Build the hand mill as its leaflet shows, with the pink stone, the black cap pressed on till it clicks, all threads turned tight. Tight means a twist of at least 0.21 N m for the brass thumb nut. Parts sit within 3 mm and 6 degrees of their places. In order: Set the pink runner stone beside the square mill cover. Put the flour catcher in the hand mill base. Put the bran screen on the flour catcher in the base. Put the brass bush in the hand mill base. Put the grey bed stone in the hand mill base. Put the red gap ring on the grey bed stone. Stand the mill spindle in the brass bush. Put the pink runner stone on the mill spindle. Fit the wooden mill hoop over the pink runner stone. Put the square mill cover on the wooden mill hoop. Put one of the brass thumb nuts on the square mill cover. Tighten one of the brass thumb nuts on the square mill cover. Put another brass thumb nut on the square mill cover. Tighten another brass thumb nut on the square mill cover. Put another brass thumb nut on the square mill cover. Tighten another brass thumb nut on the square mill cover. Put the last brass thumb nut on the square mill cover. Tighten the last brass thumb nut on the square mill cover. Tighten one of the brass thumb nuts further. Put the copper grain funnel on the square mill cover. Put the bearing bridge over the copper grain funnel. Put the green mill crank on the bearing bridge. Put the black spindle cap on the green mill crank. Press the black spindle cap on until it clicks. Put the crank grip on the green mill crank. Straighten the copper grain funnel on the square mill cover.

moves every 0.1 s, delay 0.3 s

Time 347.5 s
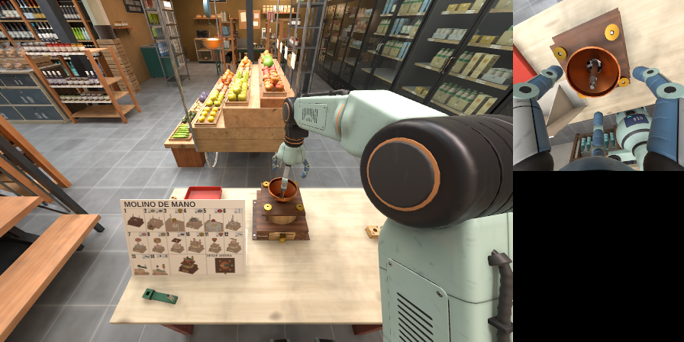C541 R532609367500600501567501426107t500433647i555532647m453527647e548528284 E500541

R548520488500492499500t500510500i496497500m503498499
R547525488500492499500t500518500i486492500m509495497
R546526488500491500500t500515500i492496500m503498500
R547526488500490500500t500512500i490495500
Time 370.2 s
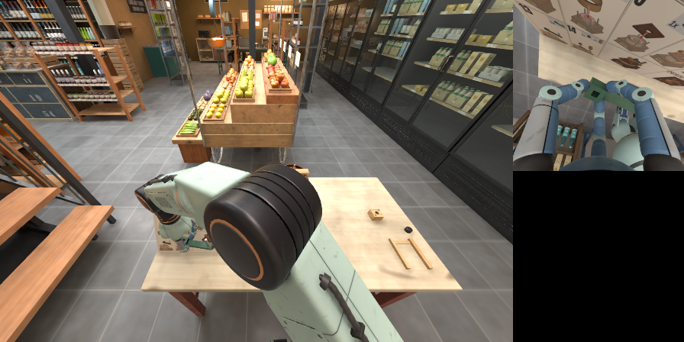C541 R442644322500600500599500487027t500476647i517511647m483511647e507542279 E500541

R534465523500499499500t500502498i494494498m506494497
R534465523499499499500t500504498i491493497m509493496
R534465522499498499500t500507497i489492495m511493494
R534466522500498499500t500510498i488493494m513493494
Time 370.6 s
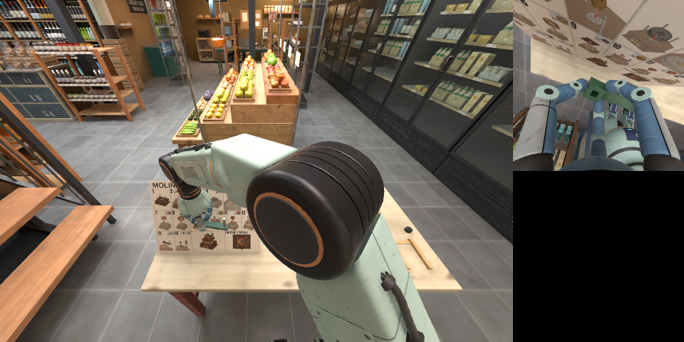C541 R457628333499600500599501490029t500473647i518510648m483510648e518534278 E500541

R536468523
R538471525500498499500
R540480527
R543489528500498500500
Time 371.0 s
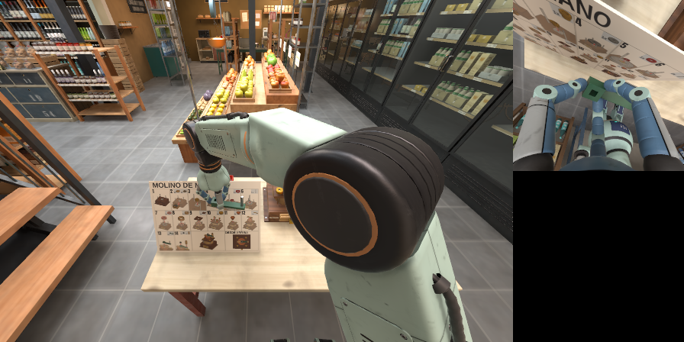C541 R472613343499600499600501492027t500472647i517508648m483508647e527530278 E500541

R545495529500497500500
R545498530
R545500530500498499500
R545500529500498499500
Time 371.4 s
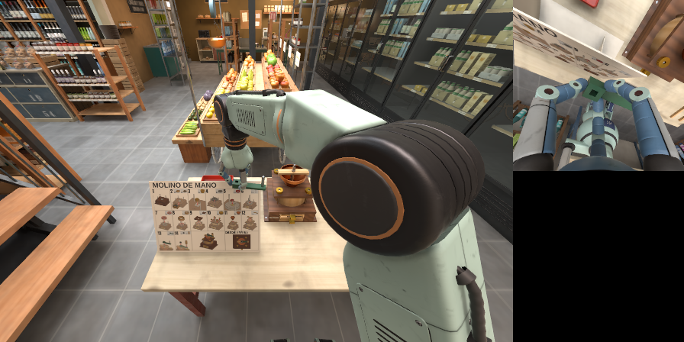C541 R489604355499600499600501495027t500473648i517509648m484509647e534529281 E500541

R545501529501498499500
R546501529501498499500t500504498i497500497m503499498
R545501529500498499500t500506497i495500496m504499498
R544501529t500508496i494500495m505499497
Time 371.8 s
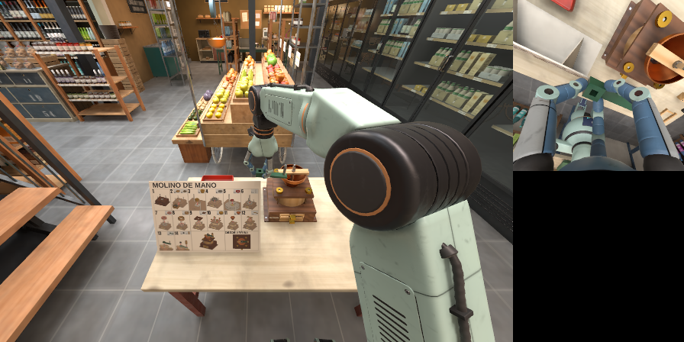C541 R509603368499600499600501498027t500473648i517509648m484509647e540532287 E500541

R543501529501499500500t500509496i491497494m508496496
R540501527501498500500t500509497i490494495m510494495
R531501520t500508498i489490495m512491494
R522501514
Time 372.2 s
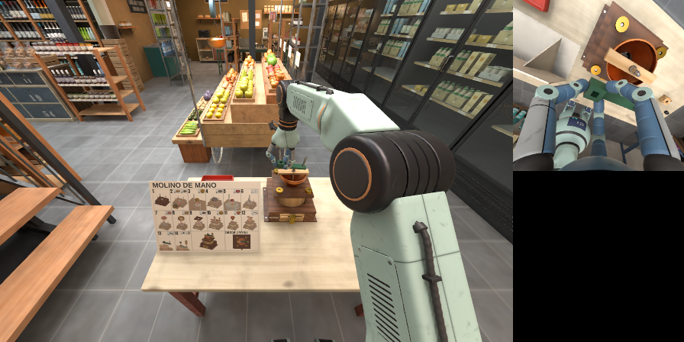C541 R528604381499600499600501501028t500475646i517512646m483511647e545540296 E500541

R511500507500500499500
R504500502
R500500500
hold
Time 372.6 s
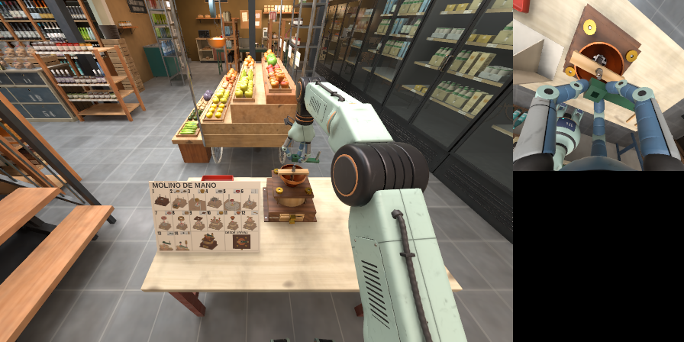C541 R542604391499600499600501502027t500475646i516511646m483511647e551549305 E500541

hold
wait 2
R498503500499500497500
R498508500497499495500
R498514501497499496500
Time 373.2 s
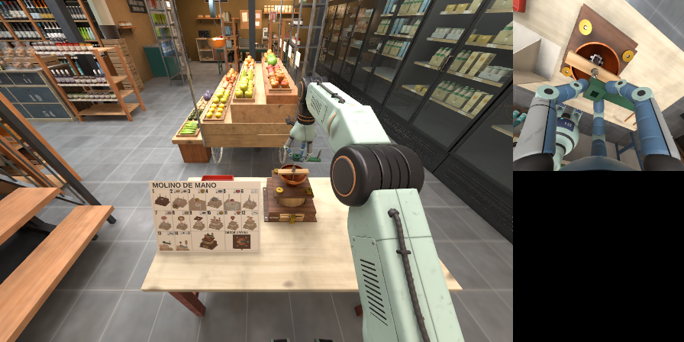C541 R543605391500600499600500502027t500474647i517510646m483510647e551550305 E500541

R499518501498500497500
R500516500
R500513499
R500506500
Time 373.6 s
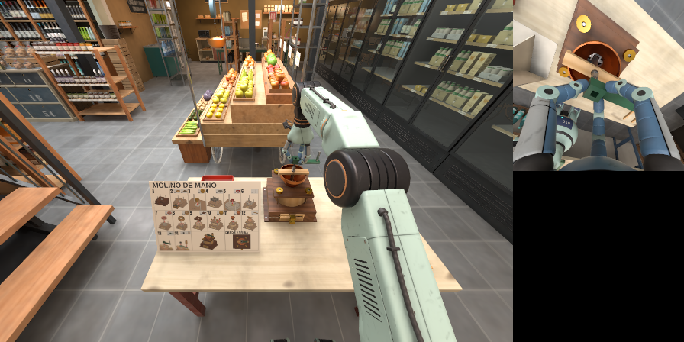C541 R543609391505600496600495503027t500474647i517510646m483510647e549553307 E500541

hold
hold
hold
R500502500
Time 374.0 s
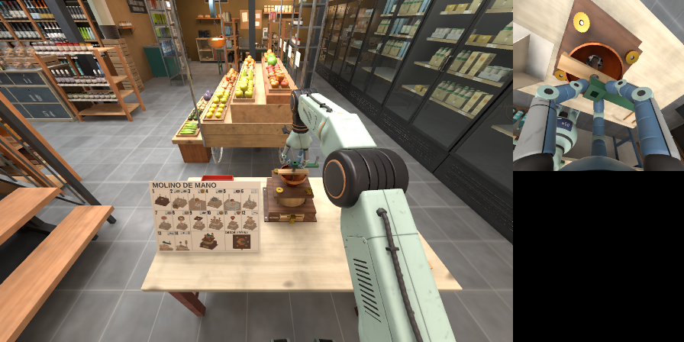C541 R543613391506600496600494503027t500474647i517510646m483510647e549553308 E500541

R500504500
R500504500
R500503500
hold
hold
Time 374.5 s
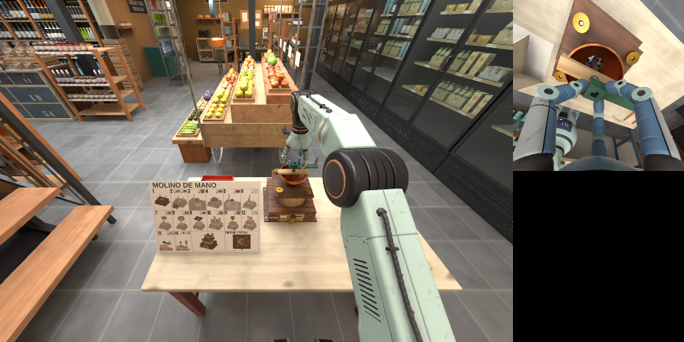C541 R543615391506600496600494503027t500474647i517510646m483510647e549553308 E500541

hold
R500503500
R500507500
R500508500
R500507500500501500500
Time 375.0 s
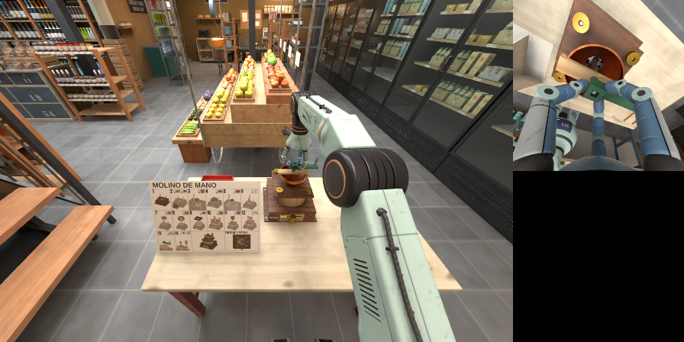C541 R543615391506600496600494503027t500474647i517510646m483510647e549553308 E500541

hold
hold
Rt500501500i498498500m502498499
Rt500502500i496496500m504496499
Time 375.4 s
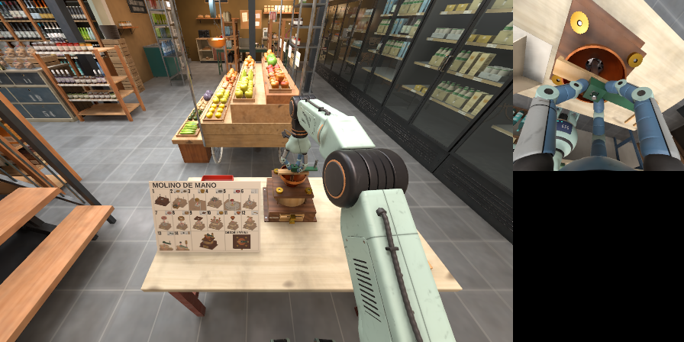C541 R543619391506600495600494502027t500474647i517510646m483510647e549554308 E500541

Rt500491500i503501501m496501500
Rt500484498i507503499m493504499
Rt500485497i508505498m492505498
R499501500t500493499i507505498m493505499
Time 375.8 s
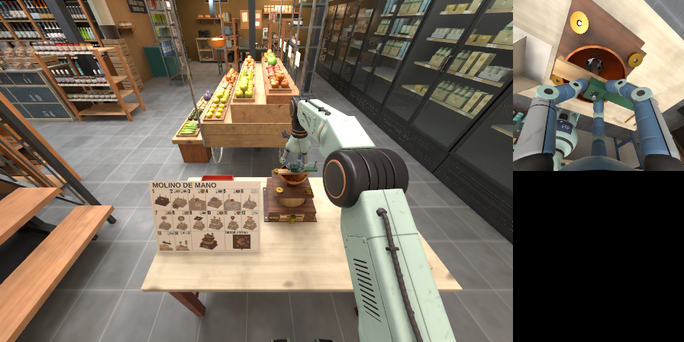C541 R543618391506600496600494502029t500473647i517510648m483510648e549554308 E500541

Rt500503501i502502500m498501500
Rt500507502i499500501m501499501
Rt500506501
Ri498499500m502499500
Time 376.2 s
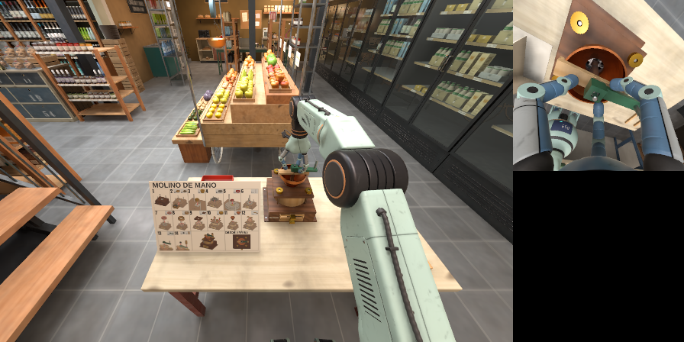C541 R542619391506600496600494502050t500459645i525515646m475515646e549554308 E500541

Ri499499500
Rt500501500
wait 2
R500487500t500503500i504502500m496502500
R502473499
R510463496m497502500
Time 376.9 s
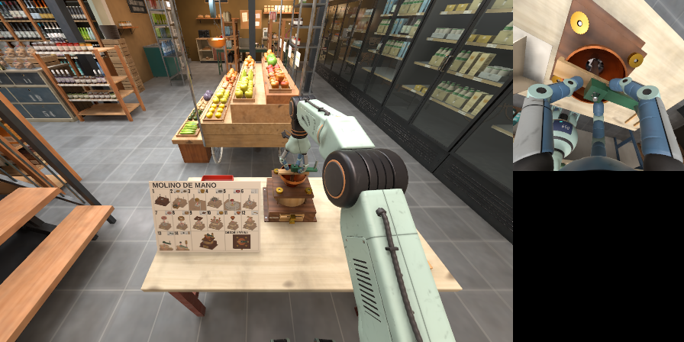C541 R542619391506600496600494502042t500466647i523513647m477513646e549554308 E500541

R521460493
R535470490500500501500
R546485486
R552495484
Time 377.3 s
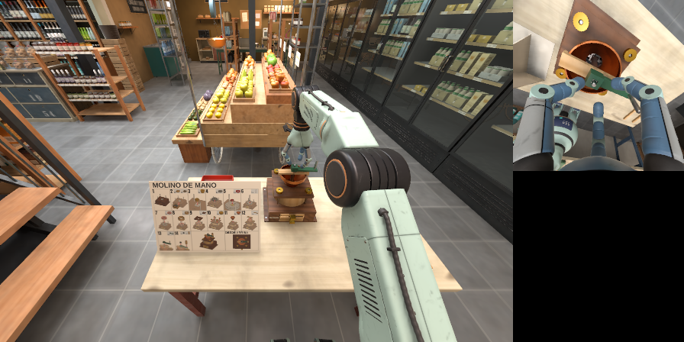C541 R544609391506600496600494502045t500469647i526515647m474515647e550553307 E500541

R551503485501500500500
R549513485
R547521486
R546526486500500500500
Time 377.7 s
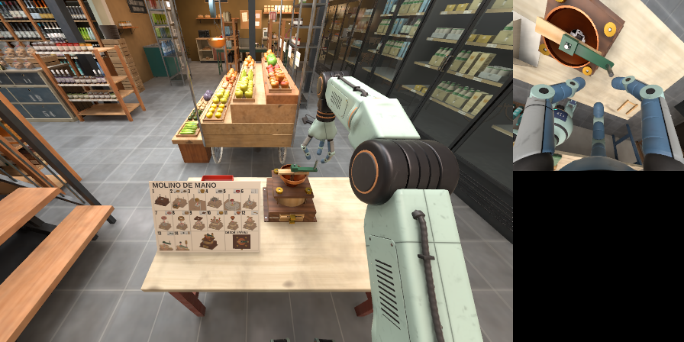C541 R563600386505600496600495502046t500469647i527515647m473516647e558544301 E500541

R545528487
R545528487501500500500
R545529486
R544528486501500501500
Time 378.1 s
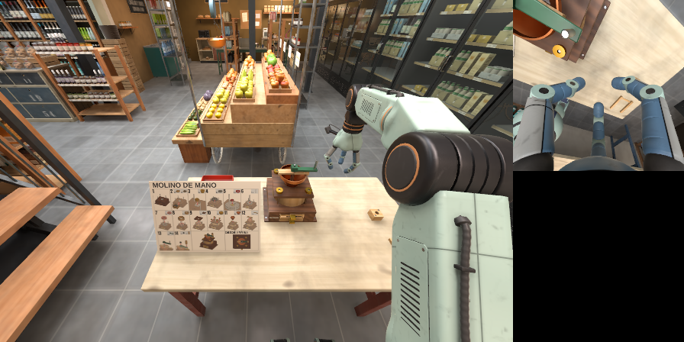C541 R584609380504600497600496502046t500469647i527516647m473516647e566539296 E500541

R545529487
R545528487
R544527487
R544528487500500500500
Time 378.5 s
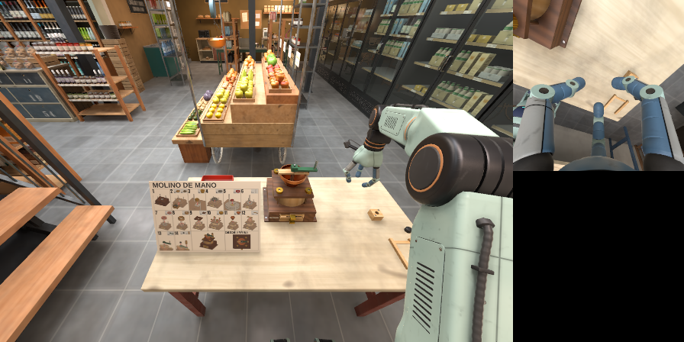C541 R604621374503600498600498502046t500469647i527516647m473516647e575540295 E500541

R544529487501500500500
R544529487501500500500
R544528486
R545528486501500500500
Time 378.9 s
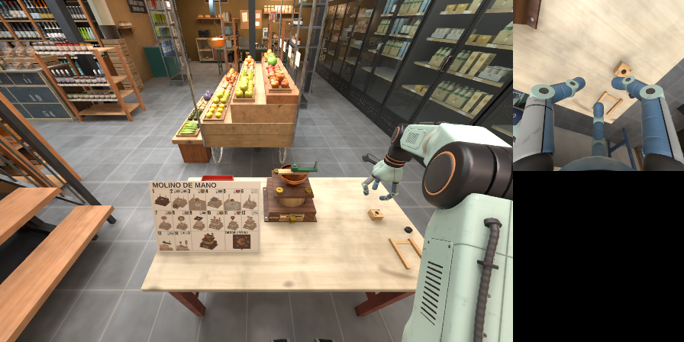C541 R624634369502600498600498502046t500469647i527516647m473516647e584545296 E500541

R545529487
R545529487
R544528487500500500500
R543527487
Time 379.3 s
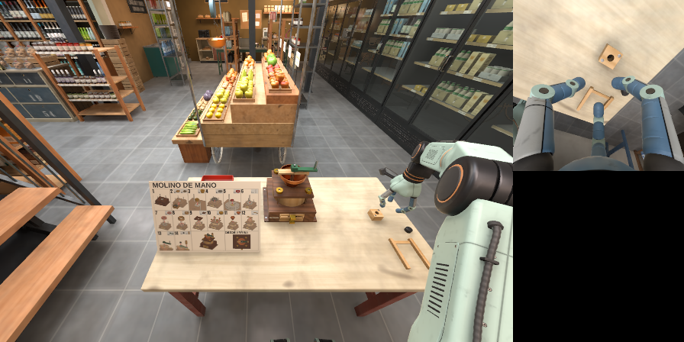C541 R643646363501600499600499502046t500469647i527516647m473516647e596552297 E500541

R540525488
R531520490501500500500
R521514493
R511507497
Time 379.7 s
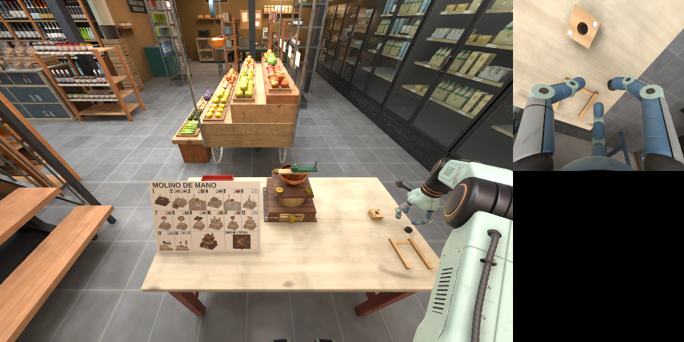C541 R662659358500600499600500502046t500469647i527516647m473516647e608566297 E500541

hold
hold
hold
hold
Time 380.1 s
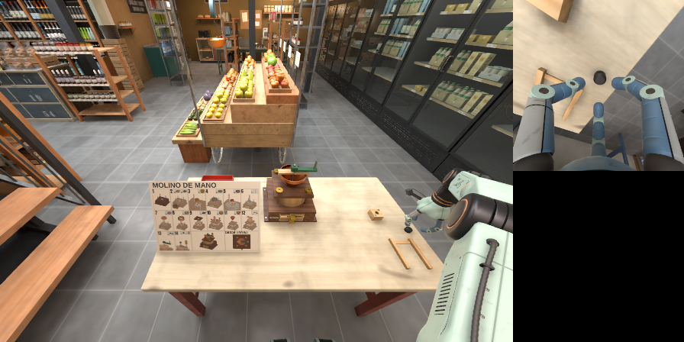C541 R672665355500600500600500502046t500469647i527516647m473516647e614574296 E500541

hold
hold
R500508500t500505500i496497500m504497500
R500516501
R500521501t500505500i495497500m504497500
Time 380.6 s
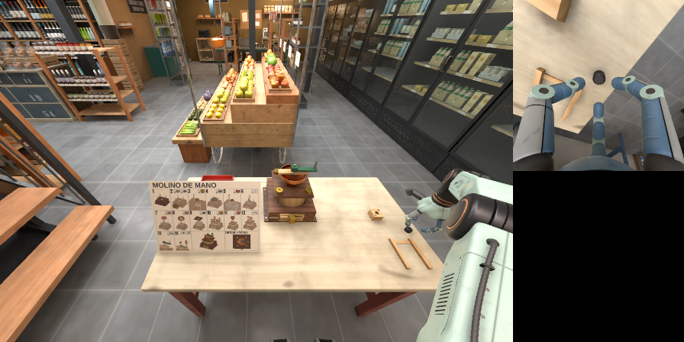C541 R673665355500600500600500502046t500469647i527516647m473516647e614574296 E500541

R500521500t500504498i494497498m505497498
R500518500t500511496i486492494m514492494
R500512500t500500501i500501500m501500500
R500507500t500498502i503502502m497502502
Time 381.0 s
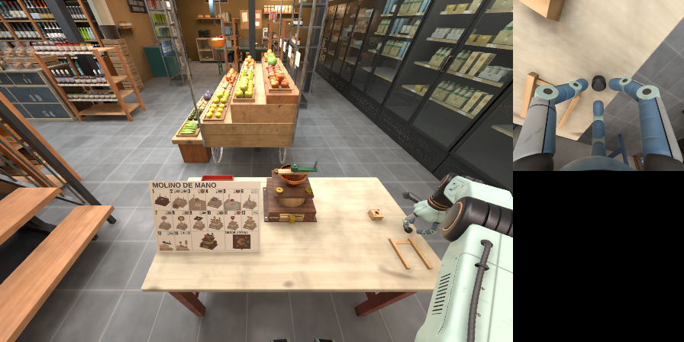C541 R673672355500600500600500502036t500474647i523513647m477513647e615577297 E500541

Rt500494502i507504503m493504503
Rt500498500
Ri501501500m499501500
hold
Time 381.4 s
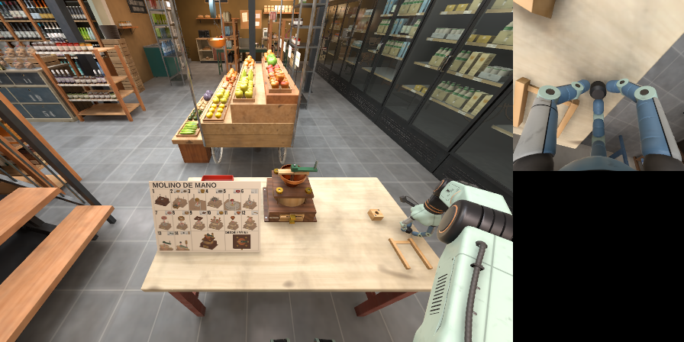C541 R673677355500600500600500502031t500476647i520512646m480511646e616581298 E500541

hold
Rt500504500i496498500m504498500
hold
Rt500504500i496497500
Rt500504500i496497500m504498500
Rt500504500i496497500m504498500
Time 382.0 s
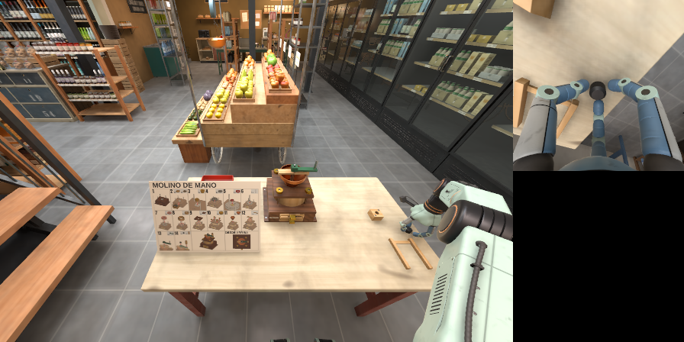C541 R673677355500600500600500502031t500477646i520512646m480512646e616581298 E500541

Rt500504500m504498500
Rt500506497i492496496m507495496
Rt500517491i478487486m522487486
Rt500527483i467481473m532481474
Rt500526484i469482475
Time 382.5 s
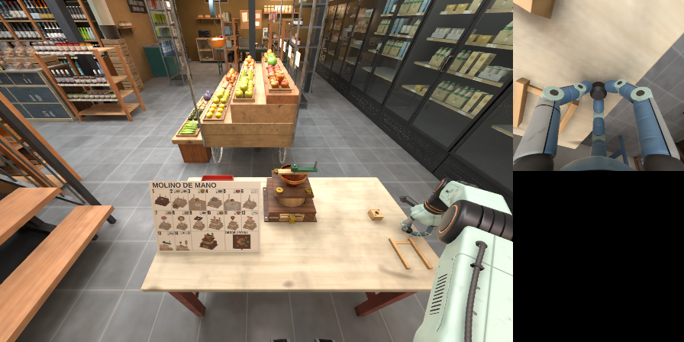C541 R673677355500600500600500502023t500481647i517510647m483510647e616581298 E500541

Rt500527483i468481473m533481473
Rt500528482i466480471m534479471
Rt500529481m535479470
Ri465480470
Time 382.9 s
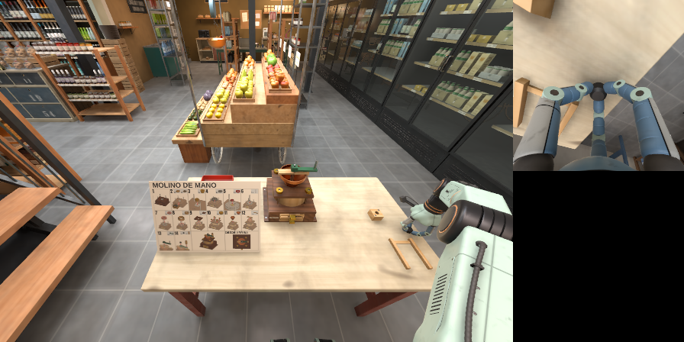C541 R673677355500600500600500502019t500483645i514508645m485510645e616581298 E500541

Rm535478469
R500495500
R500487500
R500479500
R500474500
R500474500
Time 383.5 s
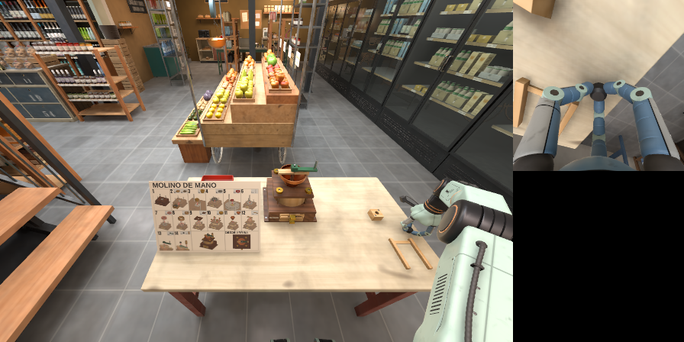C541 R673676355500600500600500502018t500483645i514509645m485510645e616580298 E500541

R500479500
R500487500
R500495500
hold
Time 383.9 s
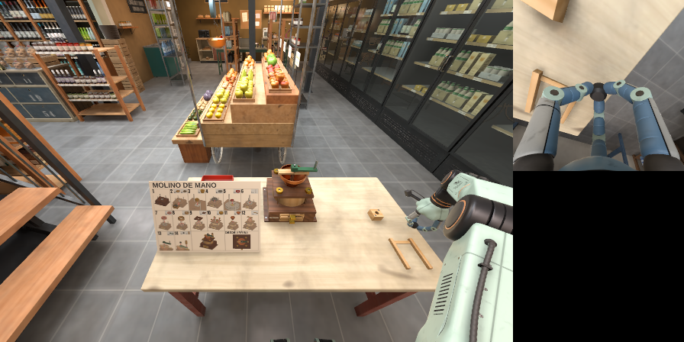C541 R673666355500600500600500502018t500483645i514509645m485510645e615575296 E500541

hold
hold
B501502500
B502506500
B504511500
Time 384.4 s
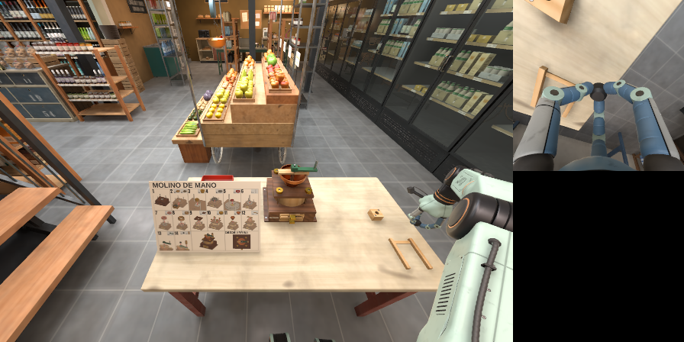C541 R673662355500600500600500502018t500483645i514509645m485510645e614573296 E500541

R499499500 B505515500
B506519500
B508523500
Ri466480471m534477469 B509527500
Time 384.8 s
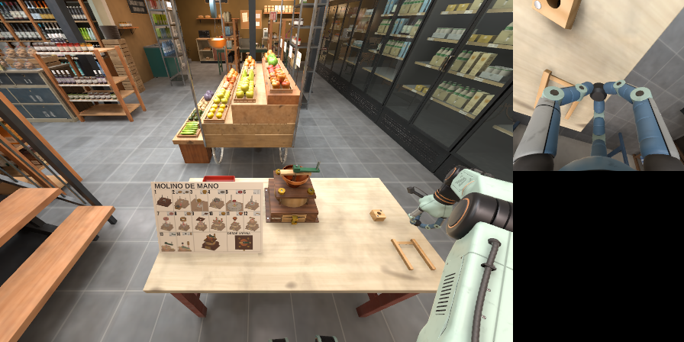C541 R672662355500600500600500502018t500483645i514509645m485510645e615573296 E500541

B510530500
B510532500
B511534500
B512536500
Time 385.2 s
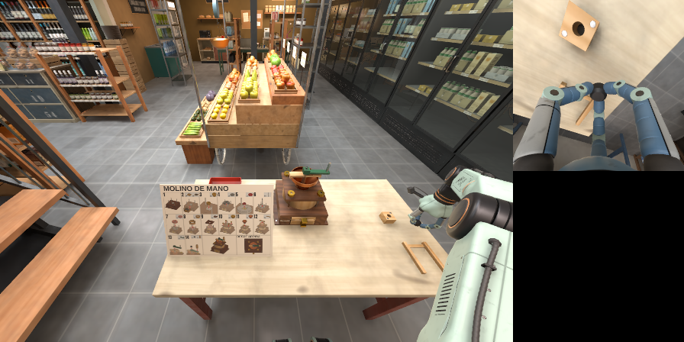C541 R672663355500600500600500502018t500483645i514509645m485510645e616573295 E500541

B512536500
B512537500
B512538500
B512537500
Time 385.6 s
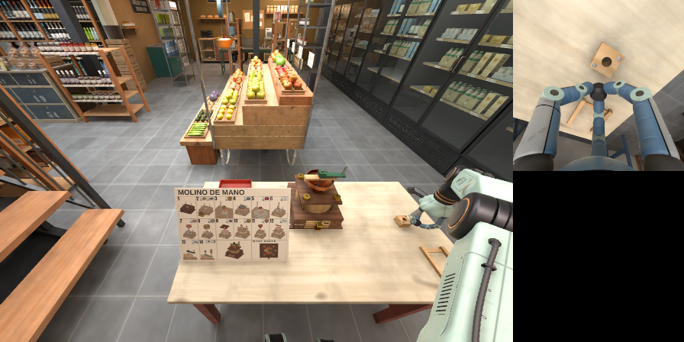C541 R673662355500600500600500502018t500483645i514509645m485510645e616573295 E500541

B512535500
B511534500
B510532500
B510529500
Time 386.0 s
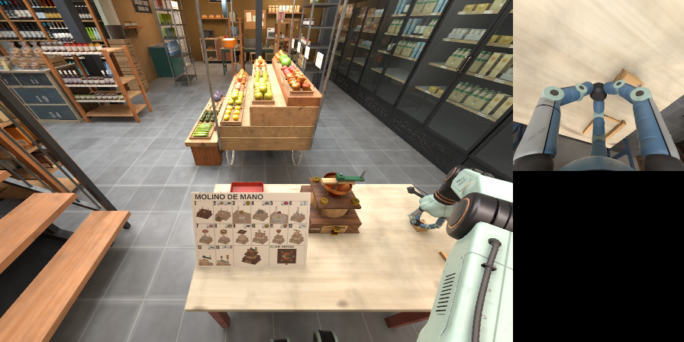C541 R673662355500600500600500502018t500483645i514509645m485510645e616573295 E500541

B509526500
B507522500
B506519500
B505515500
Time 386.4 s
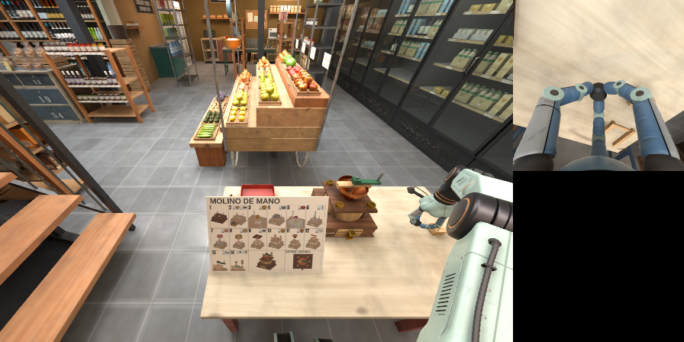C541 R673662355500600500600500502018t500483645i514509645m485510645e616573296 E500541

B504511500
B502506500
hold
hold
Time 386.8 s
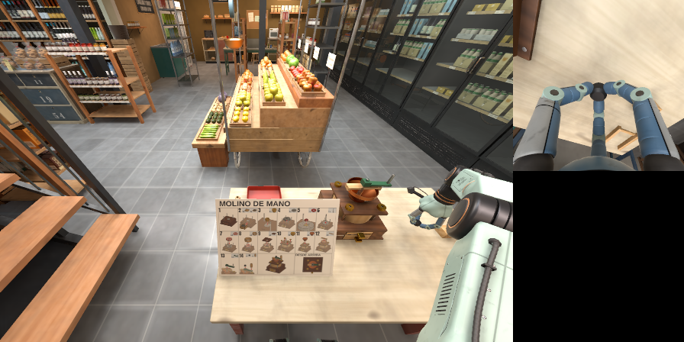C541 R673662355500600500600500502018t500483645i514509645m485510645e615573296 E500541

hold
hold
R494489501
R489476503
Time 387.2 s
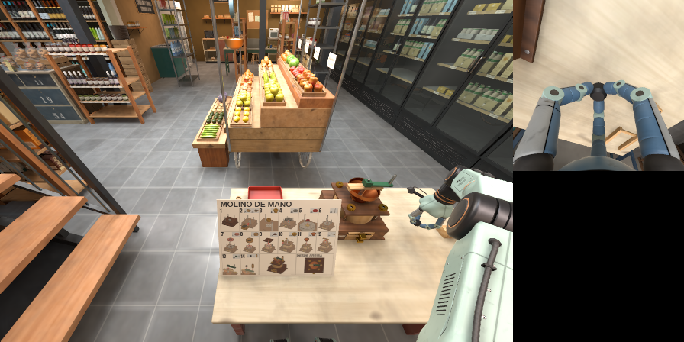C541 R673662355500600500600500502018t500483645i514509645m485510645e614573296 E500541

R483464505
R479456505
R477452506
R477453506499500501500
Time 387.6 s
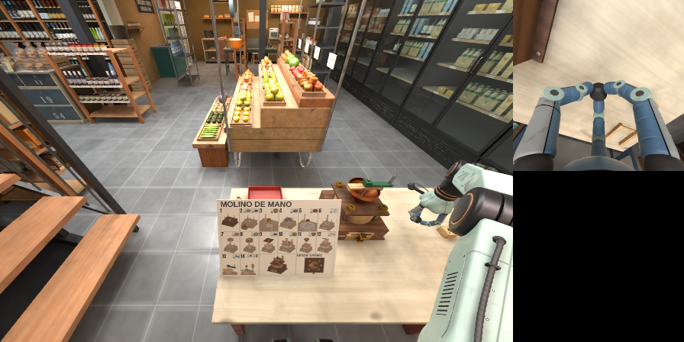C541 R670655356500600500600500502018t500483645i514509645m485510645e612569296 E500541

R478453506m534476468
R478452506499500501500
R477451506
R477452506499500501500
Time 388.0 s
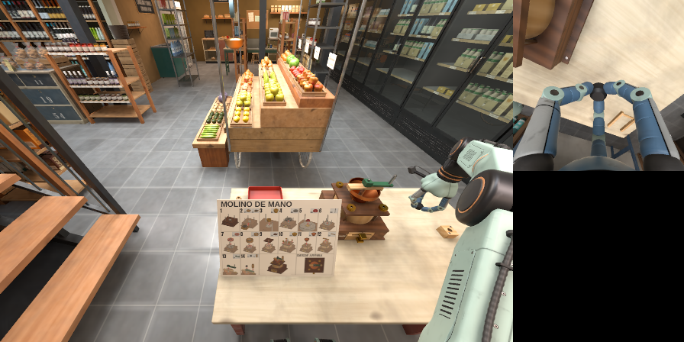C541 R660635358500600500600500502018t500483645i514509645m485509645e605556294 E500541

R477453506
R474455506499500501500
R466465508498499501500
R457478511
